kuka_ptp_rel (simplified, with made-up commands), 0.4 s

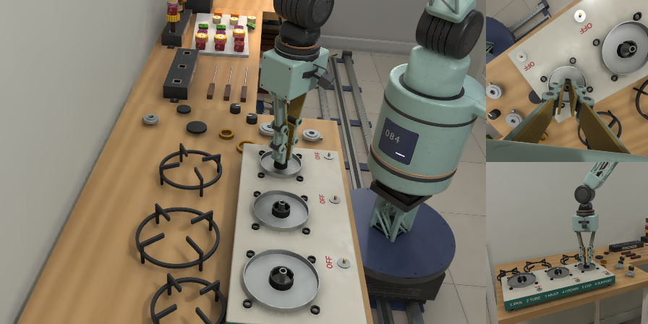R joints -4 29 113 0 38 -94, 709 46 101, 0 0 -100, 99 13 0, 11. Torso joints 28. Base. Camera 1406 683 743, -54 -60 -59, -77 63 7

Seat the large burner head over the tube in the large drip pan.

GRIP(22.7)
